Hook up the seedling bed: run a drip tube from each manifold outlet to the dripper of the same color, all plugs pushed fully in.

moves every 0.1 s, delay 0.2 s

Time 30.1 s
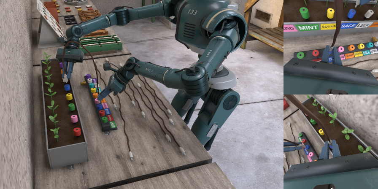C531 R417650537488571430401500516011e474608630 L455666521429571502503500600011e547618468

R500512500 L500512500
R500508500 L500508500
hold
hold
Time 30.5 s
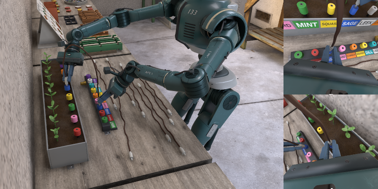C531 R416654537488570430401499516011e474610629 L455670521429570502503500600011e548620469

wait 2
R500505500501500499500
R500508500 L501509500500500498500
R500513500503500499500 L501514500500500497500
R500518500504500499500 L501519499500500495500
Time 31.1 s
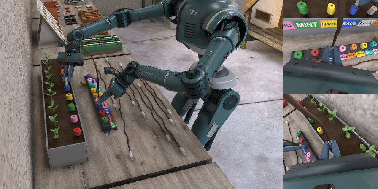C531 R416655537488570430401499516011e474611629 L455670521428570502503500600011e548620469

R500523500504500498500 L501524499e496503504
R500527500 L501528499500500494500
R500530500505499498500 L501531499
R496502498500500499500 L497503499501500499500
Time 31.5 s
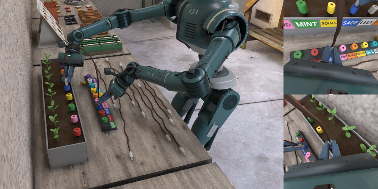C531 R416656537487570430401499517011e475611628 L455671521428570502503501600011e547620469

hold
R496501499 L497499499500500499500
hold
hold
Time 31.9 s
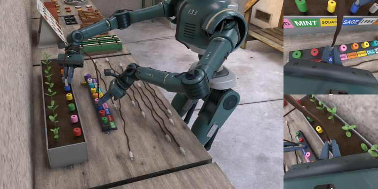C531 R416657537489570430401500516011e475612629 L455672521429570502503500600011e548621469

hold
R496501499500501501500
hold
L498499498
R497501500 L499499498
hold
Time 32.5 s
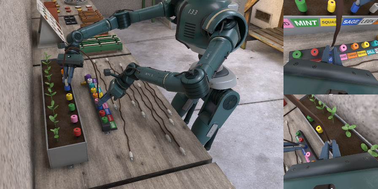C531 R416657537489571430401500516011e475612628 L455672521429570502503500600011e548620469

hold
R497501500501501501510 L499499498500499500510
R497501500501501501508 L499499498500499500509
hold
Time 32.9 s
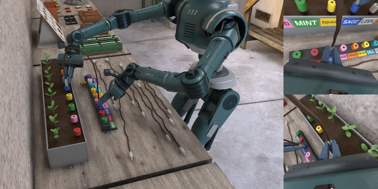C531 R416657537489571430401500516011e475612628 L455672521429570502503500600011e548620469

hold
hold
hold
R501492511 L508496500
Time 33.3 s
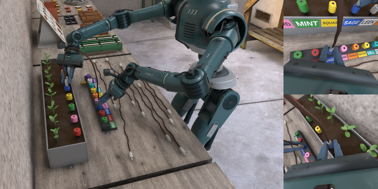C531 R416657537488571431401499517019e475611628 L455672521429570501502500600020e548620469

R502483523 L516492500499501500500
R500477533e496487537 L522488499497503497500
R499476536502499500500 L524487497494506493500
R498477537508498500500 L524488495491508489500
